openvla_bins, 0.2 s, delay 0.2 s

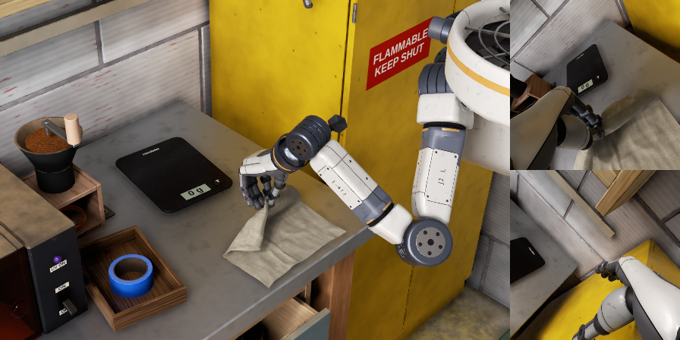R 55 -348 1692, -1 80 59, -83 -34 44, 96, tips 15 -12 123, 21 106 124, 4 106 125, -13 107 122, -28 104 102. L 24 53 1603, -1 81 59, 71 42 -57, 0, tips 15 -39 125, 22 -50 126, 3 -48 126, -13 -47 122, -27 -49 109. Camera 1081, 1 -80 -59

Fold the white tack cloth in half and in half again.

128 128 128 128 128 128 255 128 128 128 128 128 128 128 128 128 128 128 128 128 128 128 129 128 127 146 117 143 0 128 128 128 128 128 128 128 128 128 128 128 128 128 128 128
